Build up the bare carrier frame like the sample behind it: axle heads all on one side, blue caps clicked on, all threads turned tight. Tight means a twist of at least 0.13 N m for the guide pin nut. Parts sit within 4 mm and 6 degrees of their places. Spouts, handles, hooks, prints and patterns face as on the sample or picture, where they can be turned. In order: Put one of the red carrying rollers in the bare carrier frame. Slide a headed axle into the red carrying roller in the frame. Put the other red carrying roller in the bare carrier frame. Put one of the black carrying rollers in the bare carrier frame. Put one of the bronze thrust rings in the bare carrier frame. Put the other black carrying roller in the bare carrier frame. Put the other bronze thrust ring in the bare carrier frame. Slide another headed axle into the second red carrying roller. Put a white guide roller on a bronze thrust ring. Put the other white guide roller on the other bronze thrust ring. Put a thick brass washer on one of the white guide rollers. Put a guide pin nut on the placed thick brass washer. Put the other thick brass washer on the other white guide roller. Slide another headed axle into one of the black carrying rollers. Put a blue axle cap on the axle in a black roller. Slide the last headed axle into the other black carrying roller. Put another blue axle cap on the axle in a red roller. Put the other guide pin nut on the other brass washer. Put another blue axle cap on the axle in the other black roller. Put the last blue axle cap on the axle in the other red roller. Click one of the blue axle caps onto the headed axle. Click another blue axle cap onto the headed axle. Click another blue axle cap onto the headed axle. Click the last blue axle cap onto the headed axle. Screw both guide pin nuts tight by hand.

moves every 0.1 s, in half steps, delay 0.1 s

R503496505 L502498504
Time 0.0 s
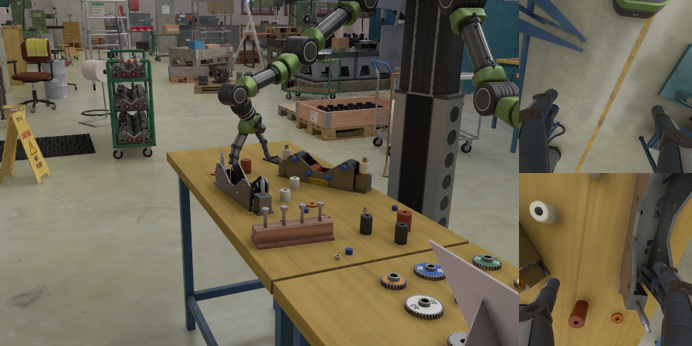C518 R492624678500600500422500438126t500425646i512574647m488574647e538537723 L714624564500600500579500561126t500575645i512426647m488426647e680566638

R504492498498500501500 L504492498497500499500
R500486487495498504500 L505482488492502497500
R498472463491496509500 L509466473485504496500
R492458439485494514500 L512452461478506495500
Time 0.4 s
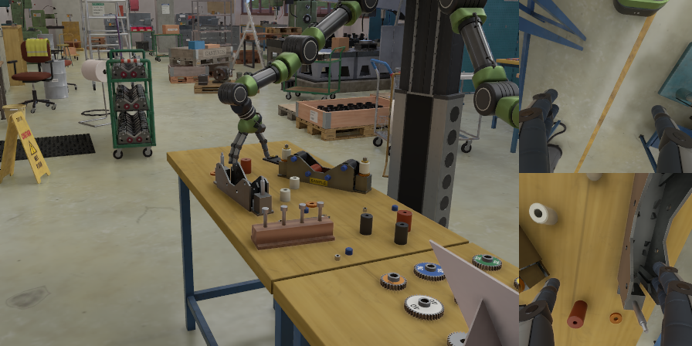C518 R492623677499600499422499438126t500425646i512574647m488574647e538536723 L715623563501600498579500561126t500575645i512426647m488426647e680566638

R488444417478492520500 L513448458477506494500
R485434405474492524500 L512456465479506494500
R483428401470492526500 L507470479
R484426403468492529500
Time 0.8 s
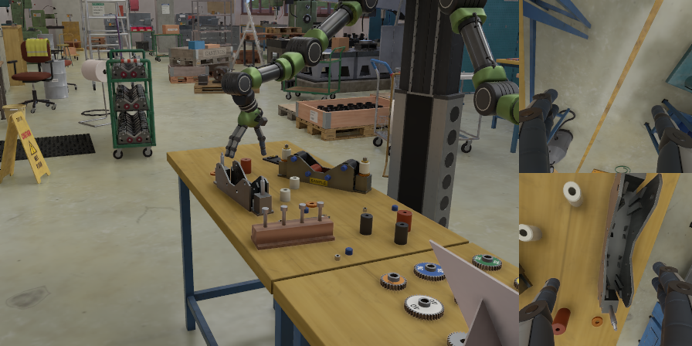C518 R490616665490599490425486436126t500425646i512574647m488574647e541538720 L717616557504599487581504558126t500575645i512426647m488426647e680566637

R486426409466492530500
R490426416466490530500
R491430427468492529500
R494438438470492526500
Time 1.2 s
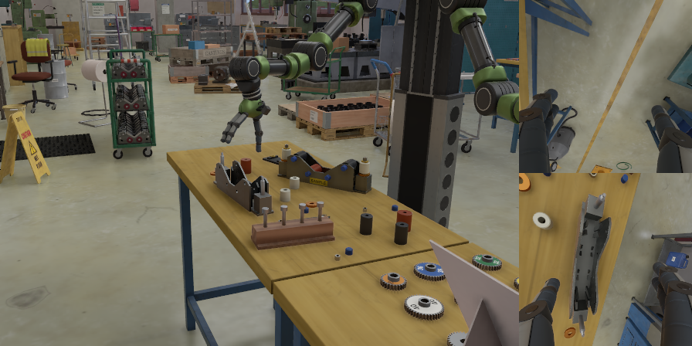C518 R487602647474591469433460437126t500425646i512574647m488574647e546542719 L717614555504599485582505558126t500575645i512426647m488426647e680566637

R497450453477494520500
R498464470483496515500
R500478482489498510500
hold
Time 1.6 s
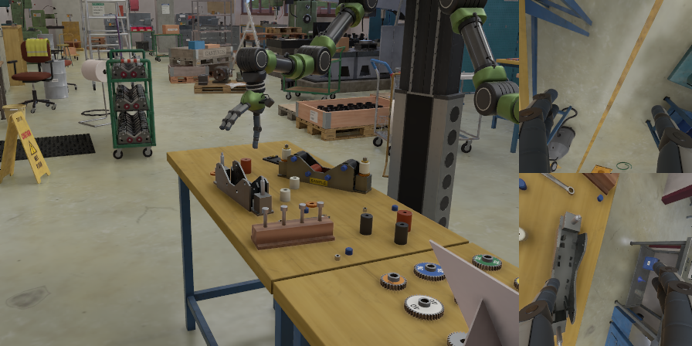C518 R486594638465583457441445441126t500425646i512574647m488574647e549545719 L717614555504599485582505558126t500575645i512426647m488426647e680566637

hold
hold
R500498504
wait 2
R501496506 L500496504
R502496508
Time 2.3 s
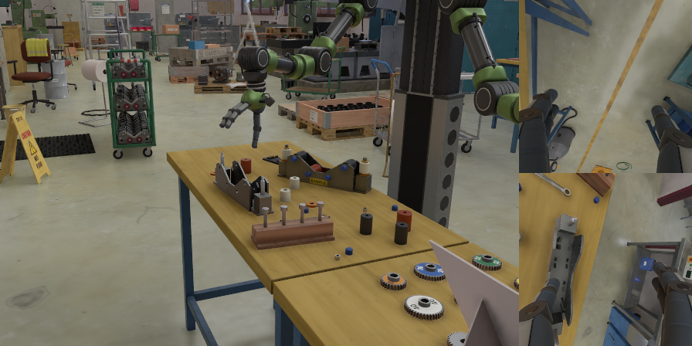C518 R486594637464582456442443442126t500425646i512574647m488574647e550546720 L717614555504599485582505558126t500575645i512426647m488426647e680566637

hold
R501498506 L502496504
hold
hold
B501502498
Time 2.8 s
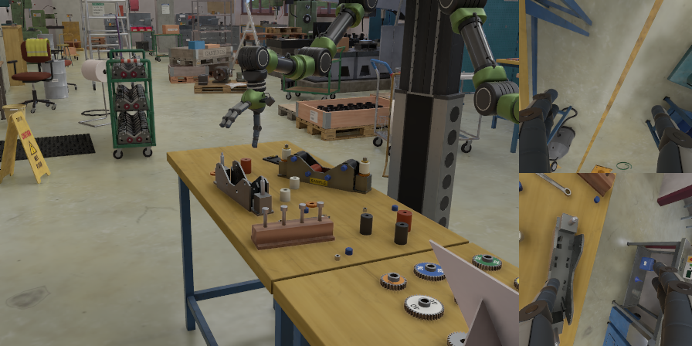C518 R486594638464582456442443442126t500425646i512574647m488574647e550547720 L717614555504599485582505558126t500575645i512426647m488426647e680566637

L500498504 B506509493
B513519485
B521530477
B527540469
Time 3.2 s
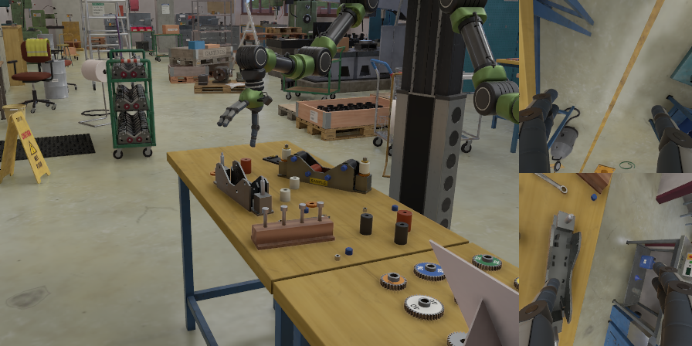C518 R483593638463582456440443444126t500425646i512574647m488574647e550546718 L712613549504599484583506555126t500575645i512426647m488426647e678566633

B533547463
B536552459
B539554457
B539555456
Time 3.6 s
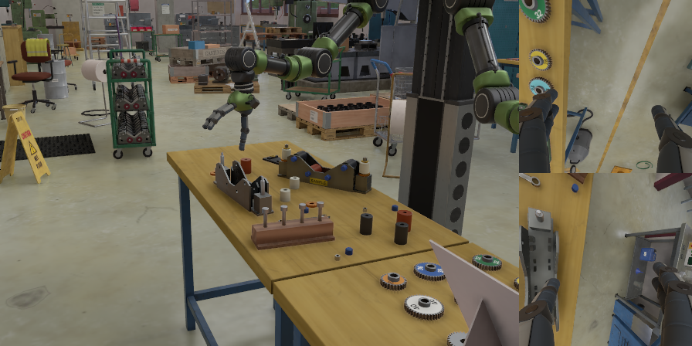C518 R473594630458582461434443450126t500425646i512574647m488574647e548546705 L691614517502599485589505546126t500575645i512426647m488426647e667566608

B538553457
B534549460
B530543466
B524535472
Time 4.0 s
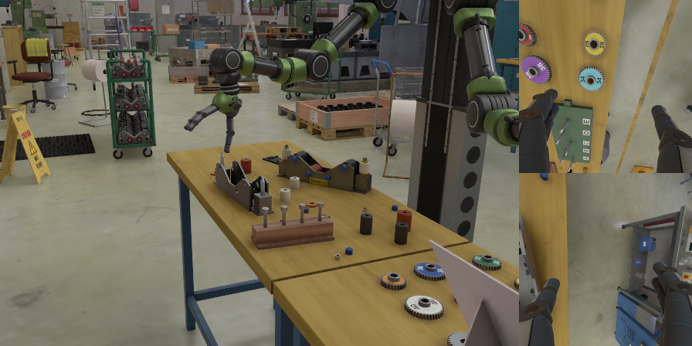C518 R461594626454582466429443459126t500425646i512574647m488574647e544547691 L664614488500599484594505535126t500575645i512426647m488426647e651566580

B517525480
B509514488
hold
hold
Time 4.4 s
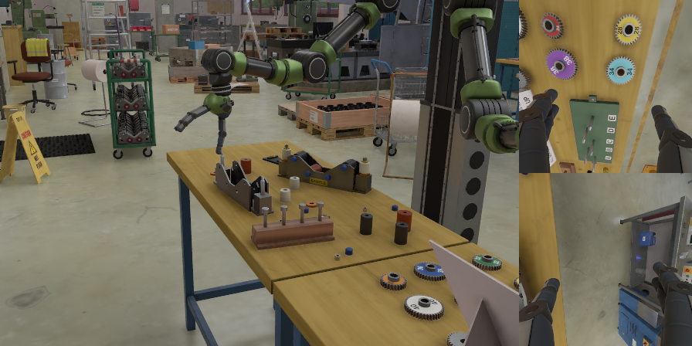C518 R456594624452582469427443462126t500425646i512574647m488574647e542547684 L651614476500599485595505530126t500575645i512426647m488426647e641567567

hold
hold
hold
hold
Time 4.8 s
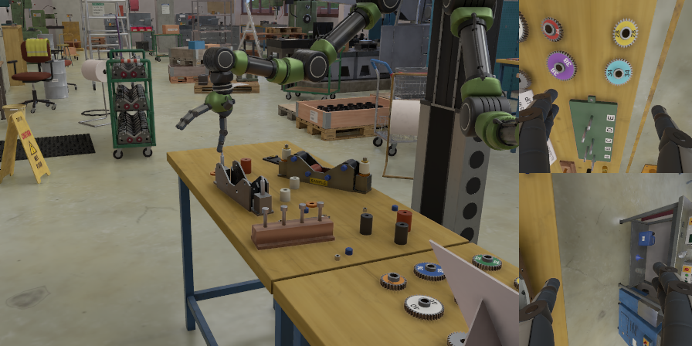C518 R457593626452582468427443463126t500425646i512574647m488574647e542547684 L652613478499599484595505530126t500575645i512426647m488426647e641566567

hold
hold
hold
hold
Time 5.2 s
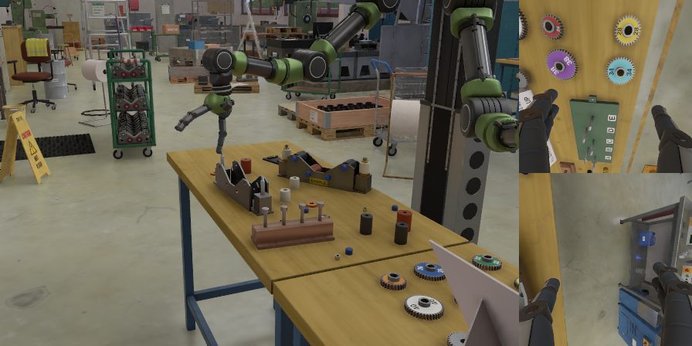C518 R456594625452582469427443462126t500425646i512574647m488574647e542547684 L652614476499599484595505530126t500575645i512426647m488426647e641566566

hold
hold
hold
R502502504 L501502502
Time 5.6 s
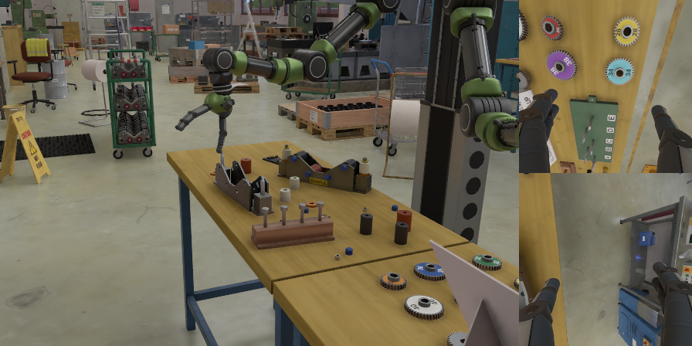C518 R456593625452582469427443462126t500425646i512574647m488574647e542547684 L652614477499599484595505530126t500575645i512426647m488426647e641566566

R502514504e497512499 L502512504e499514498
R503528505e497528499 L503528505e499530498
R503538505e496538497 L502538504e499542498
R502534504e496534497 L501534502e498536496
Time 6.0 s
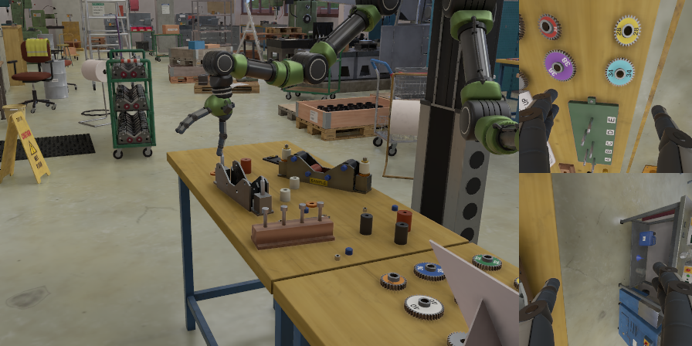C518 R456597625452582469427443462126t500425646i512574647m488574647e542548684 L652617477499599484595505530126t500575645i512426647m488426647e641568566

R501522502 L501520502
R501508502
hold
hold
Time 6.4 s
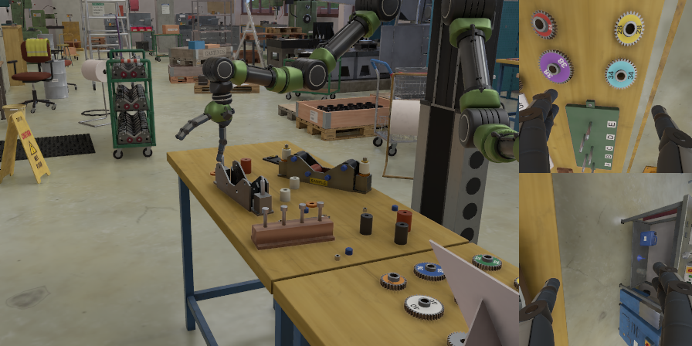C518 R456600625452582469427443462126t500425646i512574647m488574647e542553684 L652621477499599484595505530126t500575645i512426647m488426647e641573566

R516502497495498498500t500505500i500495500m500495500
R533506486491494495500t500512500i500488500m500488500
R565516468481490489500
R592520455475486486500t500511499i500489499m500489499
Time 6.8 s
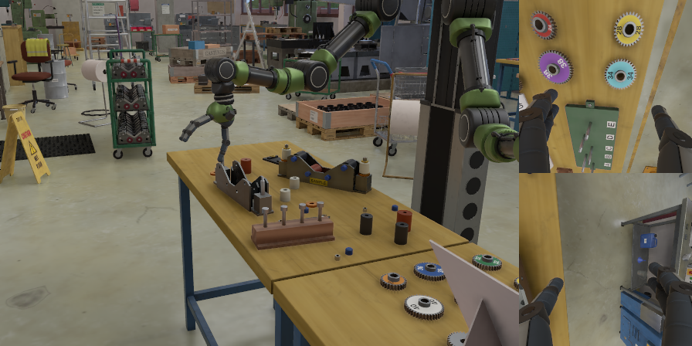C518 R459601624454582465427443463115t500433646i512565647m488565647e543555685 L652621477499599484595505530126t500575645i512426647m488426647e641573566

R615526448469484482500t500511500i500489500m500489500
R626526445465482479500t500511500i500489500m500489500
R632530446464480477500t500512500i500488500m500488500
R633532448464480477500t500511500i500489500m500489500
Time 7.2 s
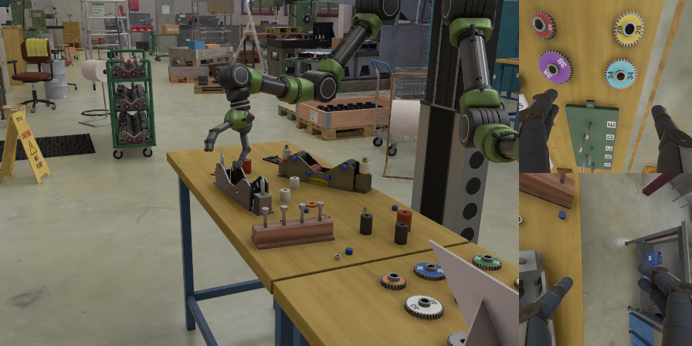C518 R477605614466579448424445466089t500446646i512552647m488552647e551564687 L652621477499599484595505530126t500575645i512426647m488426647e641573566

R633538457466480477500t500511500i500488500m500488500
R635542462468482476500t500504500i500497500m500497500
R635548471471482472500t500516498i500488499m500488499
R636552478471484472500t500501500i500499500m500499500
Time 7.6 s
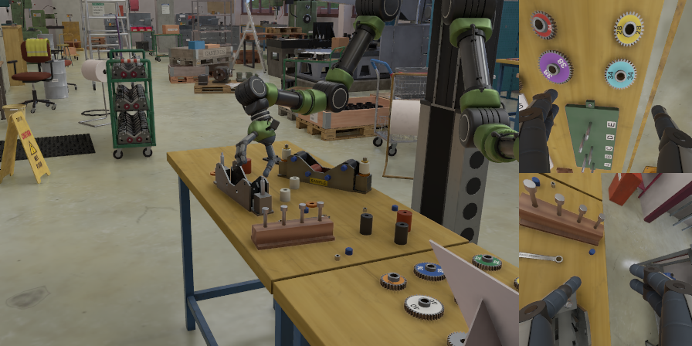C518 R499611606482571432421449468068t500457646i512542647m488542647e561573692 L652621477499599484595505530126t500575645i512426647m488426647e641573566

R635554485472484471500t500515498i500487499m500487499
R637554488475484472500t500497500i500501500m500501500
R636552491477484471500t500497500
R638550490479484470500
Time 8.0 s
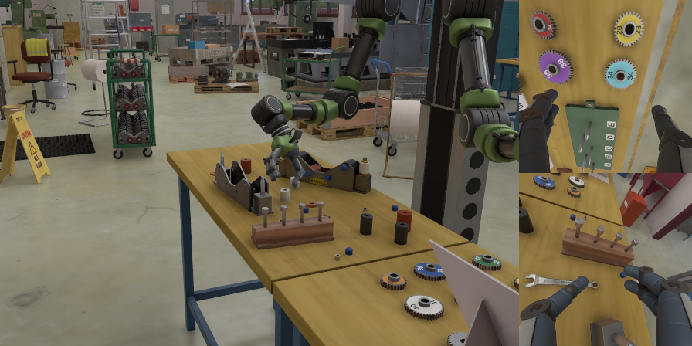C518 R522620603499562421416457467052t500466645i512535646m488535646e572581697 L652621477499599484595505530126t500575645i512426647m488426647e641573566

R639546492480486468500
R641544493481486467500
R642540495483486466500
R644538494483486466500
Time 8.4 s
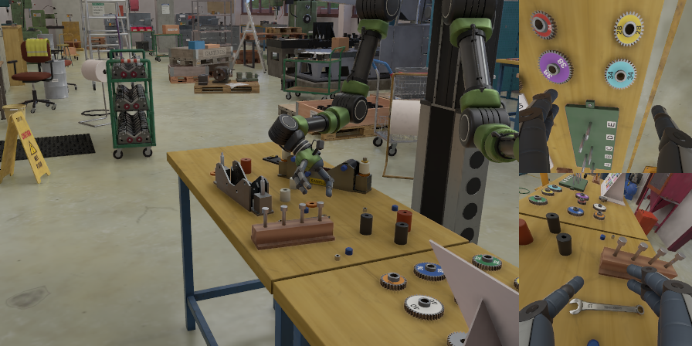C518 R545628601516551416412468465060t500461645i512538646m488538646e581586702 L652621477499599484595505530126t500575645i512426647m488426647e641573566

R644534494485486465500
R643530492485486465500
R644526489487486464500
R641522484488486466500
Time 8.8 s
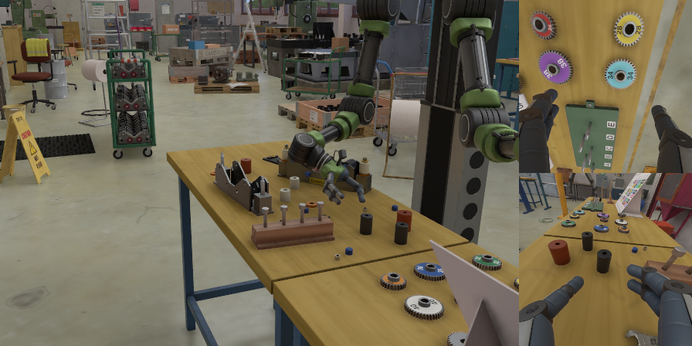C518 R569633599531539414410483460060t500461645i512538646m488538646e588588706 L652621477499599484595505530126t500575645i512426647m488426647e641573566

R633520481489488468500
R618516478490488471500
R591510482494492478500
R562504485495494485500
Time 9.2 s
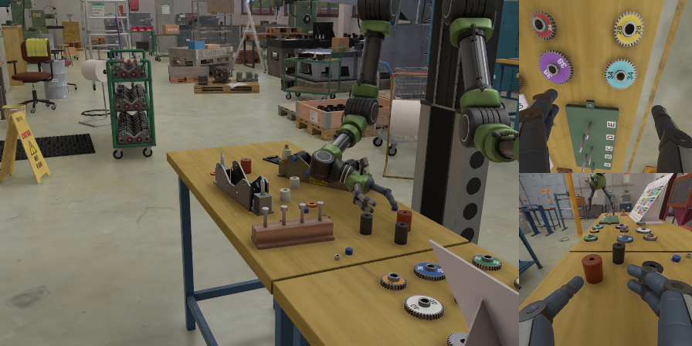C518 R590636596543528414411496454060t500461645i512538646m488538646e592589705 L652621477499599484595505530126t500575645i512426647m488426647e641573566

R535502494
R515500499
hold
hold
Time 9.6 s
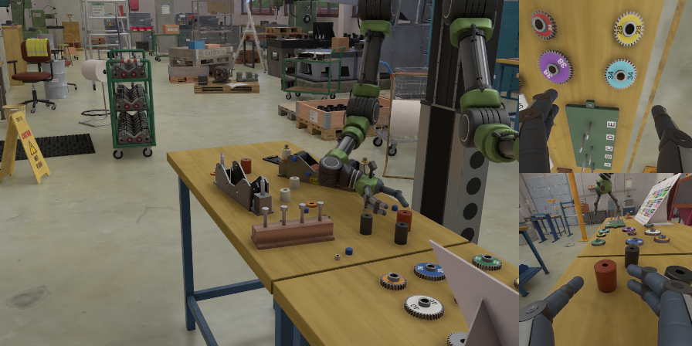C518 R596637594546524414412500453060t500461645i512538646m488538646e593588703 L652621477499599484595505530126t500575645i512426647m488426647e641573566

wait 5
R500498500
hold
hold
hold
hold
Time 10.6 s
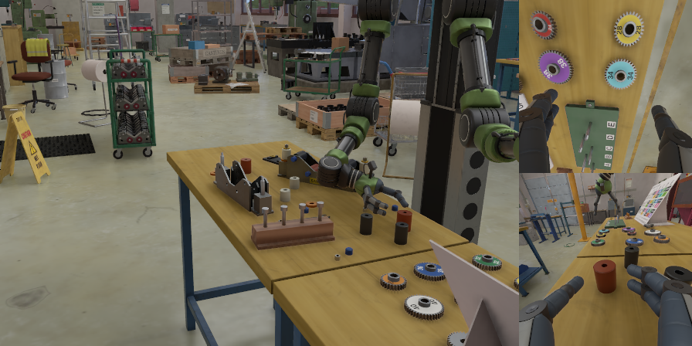C518 R596637594546524415412500453060t500461645i512538646m488538646e593588703 L652621477499599484595505530126t500575645i512426647m488426647e641573566

R507510492
R515520481
R520532468
R524536462
R521534465
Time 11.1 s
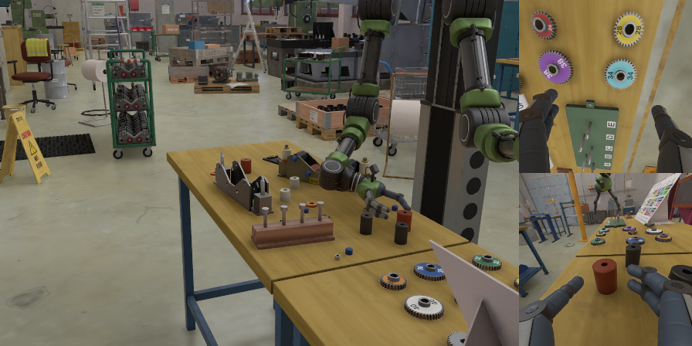C518 R598639591546524415412500453060t500461645i512538646m488538646e592587699 L652621477499599484595505530126t500575645i512426647m488426647e641573566

R518526473
R511516486
hold
hold
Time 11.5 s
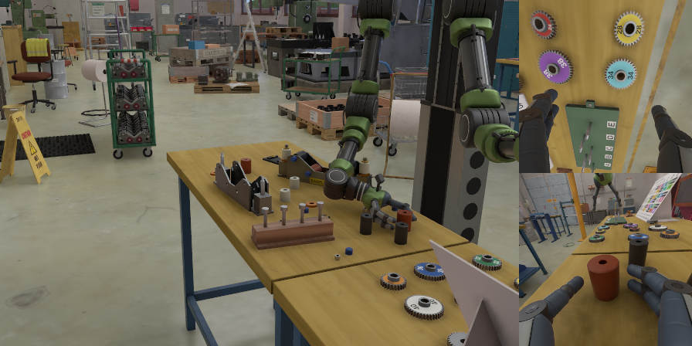C518 R600644586546524415412500453060t500461645i512538646m488538646e589584691 L652621477499599484595505530126t500575645i512426647m488426647e641573566

R501498502
hold
hold
hold
Rt500505500i500495500m500495500 L487498511497502499500t500491500i500509500m500509500
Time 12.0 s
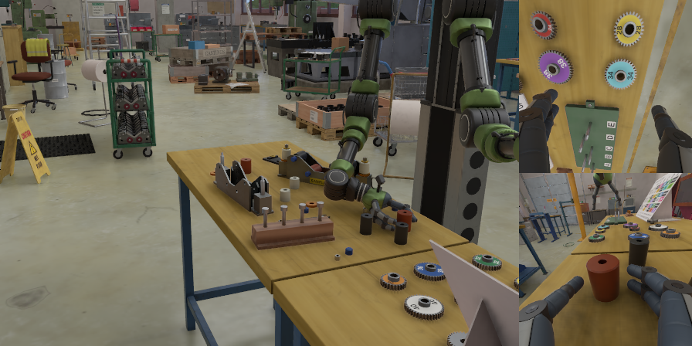C518 R600645585546524415412500453060t500461645i512538646m488538646e589584691 L652621477499599484595505530126t500575645i512426647m488426647e641573566

L470498521494506501500t500488500i500512500m500512500
Rt500505500 L441498543489512501500t500489500i500511500m500511500
Rt500505500i500495500m500495500 L416496559485516501500t500489499i500511499m500511499
Rt500505500i500495500m500495500 L398496574482520500500t500489500i500511500m500511500
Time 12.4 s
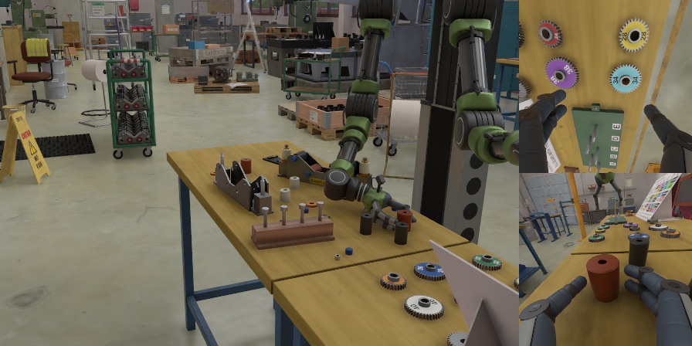C518 R601645585546524415412500453052t500465645i512534646m488534646e589584691 L648621479499598482596506527110t500564646i512437647m488437647e640576570

Rt500505500i500495500m500495500 L389494582480522501500t500489500i500511500m500511500
Rt500505500i500495500m500495500 L387494587479522502500t500488500i500512500m500512500
Rt500505500i500495500m500495500 L388494589479524502500t500488500i500512500m500512500
Rt500505500i500495500m500495500 L388492590479524502500t500489500i500512500m500512500
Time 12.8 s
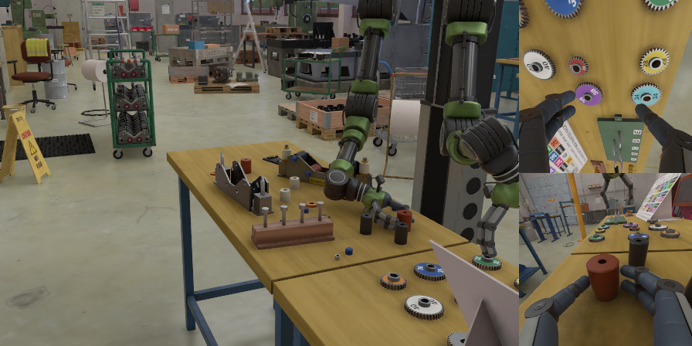C518 R600645586546524415412500453040t500471645i512528646m488528646e589584691 L628620493496595470599509514080t500549646i512452647m488452647e635584586

Rt500505500i500495500m500495500 L388492590479524502500t500488500i500512500m500512500
Rt500499500i500499500m500501500 L388490590479524503500t500488500i500512500m500512500
R501496502t500508498i500495499m500494499 L389490592479524503500t500488500i500512500m500512500
R502484504t500516495i500489497m500488497 L392488593478524504500t500488500i500512500m500512500
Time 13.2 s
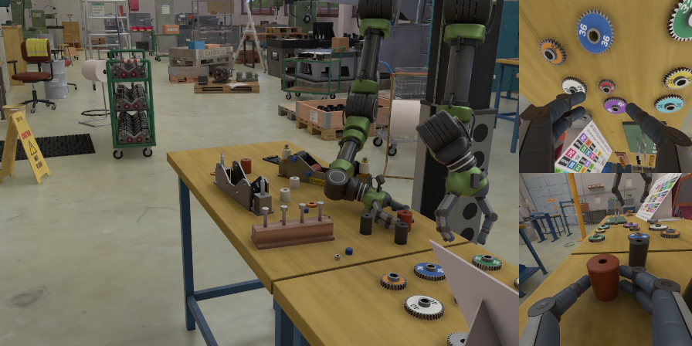C518 R600645585546524415412500453037t500472646i512525647m488527647e589584691 L609619507490591459599510499052t500535646i512466647m488466647e635589602

R498470505498498501500t500523492i500484495m500483495 L393488595478526504500t500494499i500505499m500505499
R483460520495496509500t500521492i500484495 L394488597478526504500t500497500i500503500m500503500
R461460539492492520500t500521492i500482494m500482494 L396488598478526504500t500495499i500504499m500504499
R436466565487488529500 L396488598478526504500t500487496i500510498m500510498
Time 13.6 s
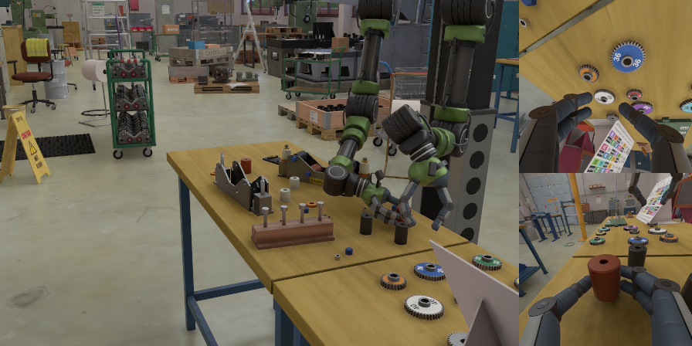C518 R600641586546524415412499452033t500475645i512525646m488526647e590585694 L593617520484586451598511486036t500527645i512474646m488474646e637591614

R416476584485486537500 L397488599478526506500t500497500i500502500m500502500
R402484595485486538500 L397488599478528506500t500502501
R396490598487486542500 L397488599478528506500t500506502
R393492595490488543500 L400488600478528504500
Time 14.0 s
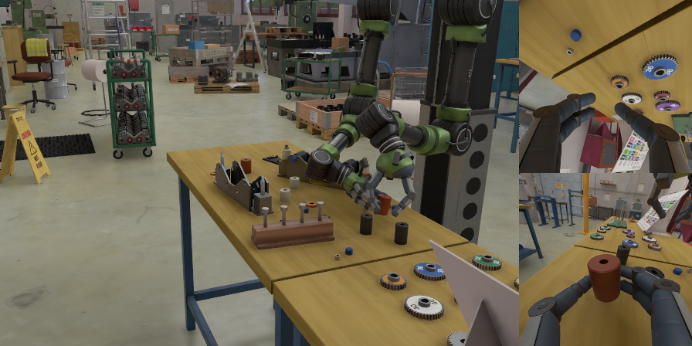C518 R586637600548527416419477446032t500476645i512525646m488525646e591588703 L574615537473577443594510468028t500523645i512477646m488477646e641592620

R390492590491488545500 L400490600478528506500
R387488578492488546500 L401492602478528506500
R385486565492488546500 L402494604478528506500
R386480554494488547500 L404498603477528507500
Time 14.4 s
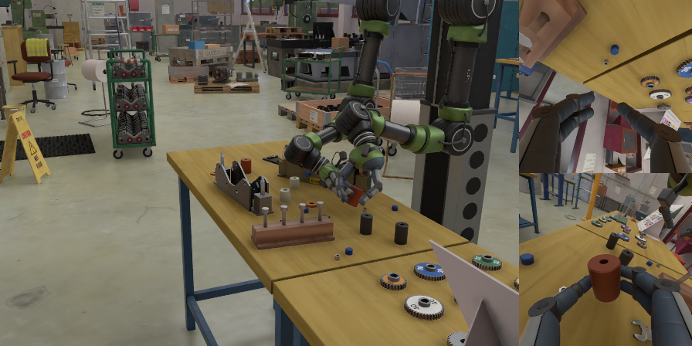C518 R567635614546534418431455443032t500475645i512525646m488525646e589589709 L557613553462569439588507453031t500525645i512477646m488477646e643592622

R388474544495488549500 L405504602478528506500
R391466536498488550500 L415512595478528506500
R392460533498488550500 L428516584482524504500
R395458531498488550500 L447516564486520503500
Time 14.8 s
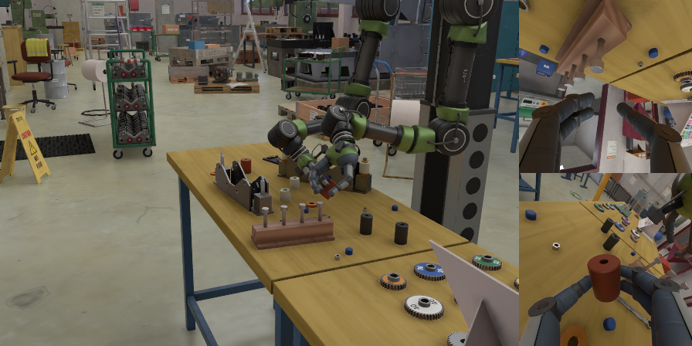C518 R549632621541544420450437440032t500475645i512525646m488525646e585588709 L541614569450560437580503439031t500525645i512477646m488477646e640592622

R397454531500488549500 L464512544490514503500
R398452532500488549500 L481508525
R400448533502488550500
R402446537504488549500
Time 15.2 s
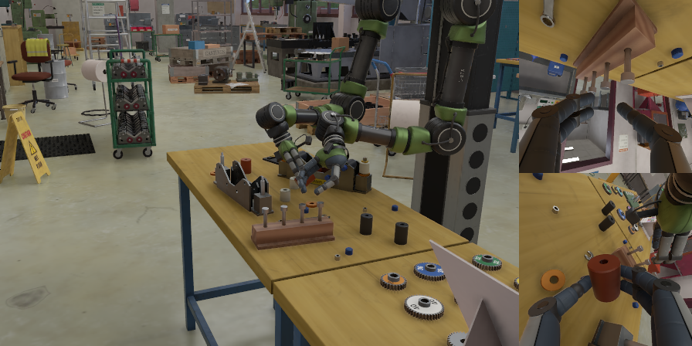C518 R531625626533553422474426438032t500475645i512525646m488525646e580587708 L534616577445556438575500434031t500525645i512477646m488477646e638592623

R404444540506486548500
R404448545510486548500
R403454548514486547500
R404472549518486545500
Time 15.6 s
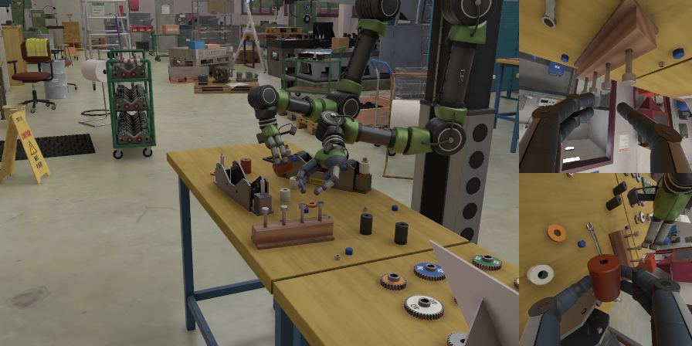C518 R517617631524562426496424435032t500475645i512525646m488525646e575585707 L534616577445556438575500433031t500525645i512477646m488477646e638592623

R403490548521486543500
R408516543523484542500
R413534536525484541500
R428546526523486538500
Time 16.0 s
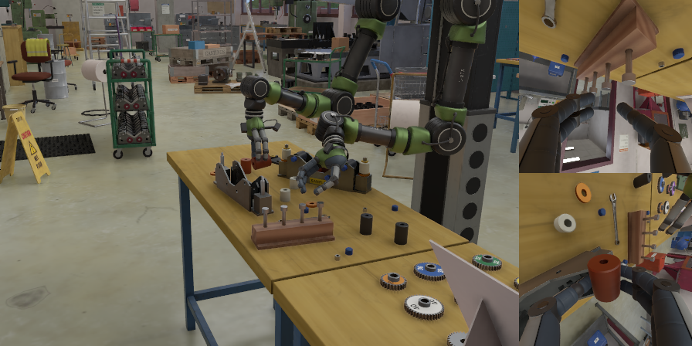C518 R499616640512576436523435427032t500475645i512525646m488525646e569582705 L534616577445556438575500433031t500525645i512477646m488477646e638592623

R446550518521488534500
R467546510514492524500
R485538505
R496524502504498507500
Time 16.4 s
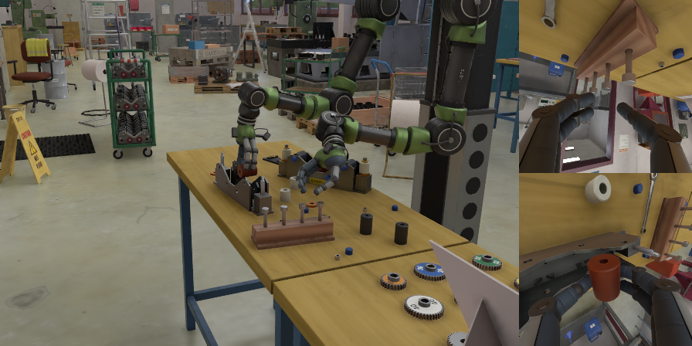C518 R489624643502583445538448423032t500476645i512525646m488525646e568582704 L534616577445556438575500433031t500525645i512477646m488477646e638592623

hold
hold
hold
hold
hold
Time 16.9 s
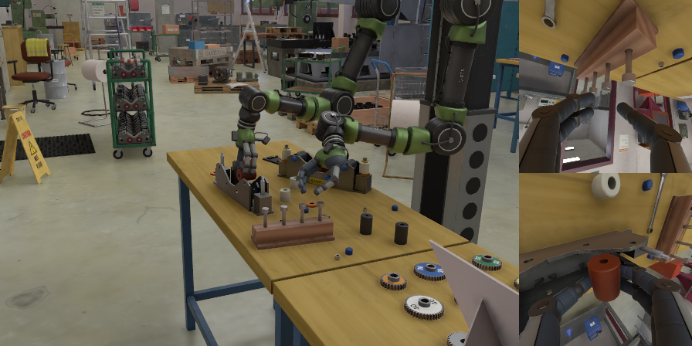C518 R489626643501584446539450423032t500476645i512525646m488525646e569582704 L534616577445556438575500433031t500525645i512477646m488477646e638592623

Rt500519493
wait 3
L502498499
hold
hold
R501500502 L497512490498500501500
R499504503 L492524484
R499510503498502501500 L486540476496500502500
R499518503 L481544474
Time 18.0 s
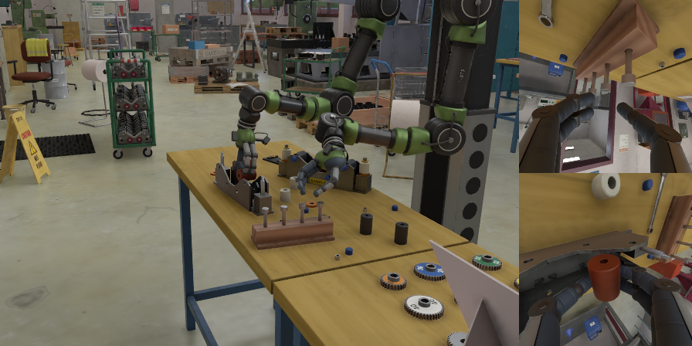C518 R489627643501584446539450423032t500476645i512525646m488525646e569582704 L534618575445555438575500433031t500525645i512477646m488477646e638592623

R502528504 L481542476
R504536503 L484532481
R503542501 L492520488
R503544501
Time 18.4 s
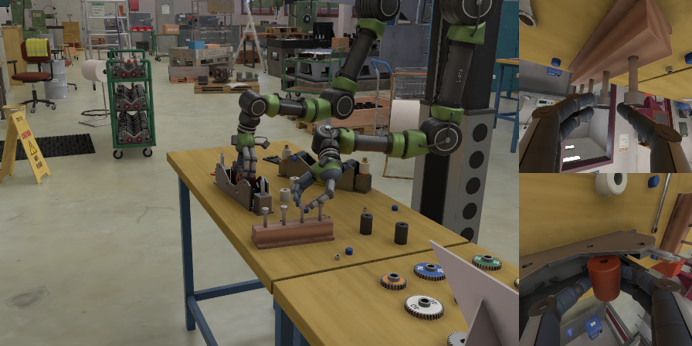C518 R488630644500584445539450423032t500476645i512525646m488525646e570582705 L531624572444554437575500433031t500525645i512477646m488477646e635592623

R503540501
R503532501
R503522501
R503514501
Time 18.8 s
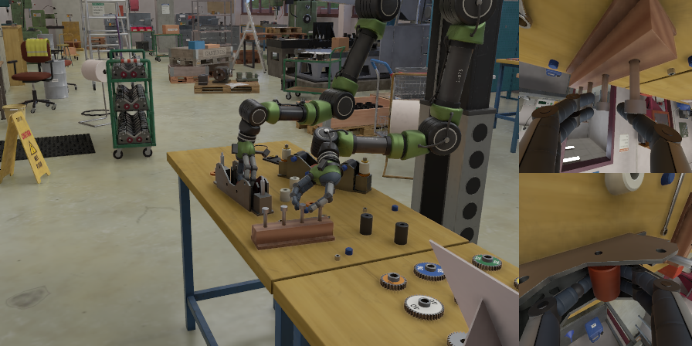C518 R489638644500584445539449423032t500476645i512525646m488525646e570582705 L530626570444554437575500433031t500525645i512477646m488477646e634591622

hold
R501502502
hold
hold
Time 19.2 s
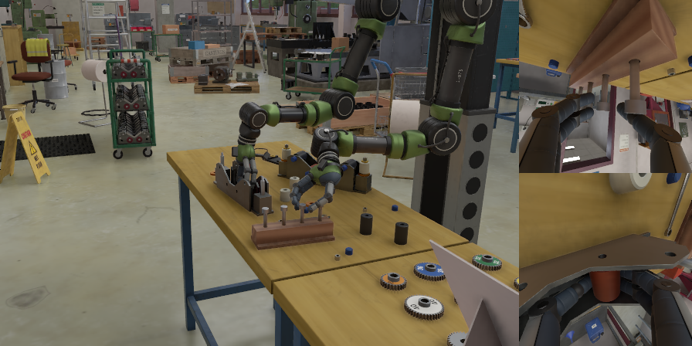C518 R489640644500584445539449423032t500476645i512525646m488525646e570582705 L530626570444554437575500433031t500525645i512477646m488477646e634591622

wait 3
Rt500510498i500491498m500491498 Lt500496500i500504500m500504500
Rt500501500i500499500m500499500
Rt500499500i500501500m500501500 Lt500495500i500504500m500504500
Rt500498500i500503500m500503500 Lt500496500i500504500m500504500
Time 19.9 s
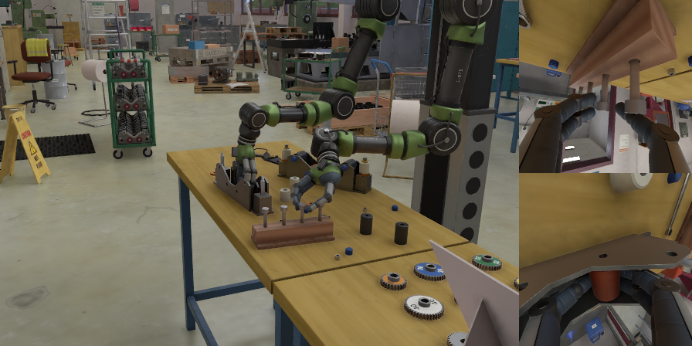C518 R488640644500584445539450423035t500474645i512525647m488526647e570582705 L530626571444554437575500433025t500521645i512480646m488480646e634591622

Rt500497500i500504500m500504500 Lt500496500i500504500m500504500
Rt500494500i500506500m500506500 Lt500496500i500504500m500504500
Rt500494500 Lt500496500i500504500m500504500
Lt500496500i500504500m500504500
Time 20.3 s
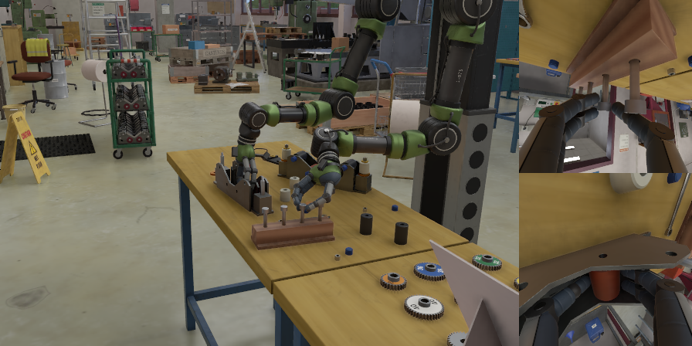C518 R488640644500584445539450423044t500469645i512530647m488531647e570582705 L530626571444554437575500433016t500517645i512484646m488484646e634591622

Ri500502500 Lt500495500i500504500m500504500
Lt500499500i500501500m500501500
Lt500494497i500504498m500504498
Lt500489494i500509496m500508496
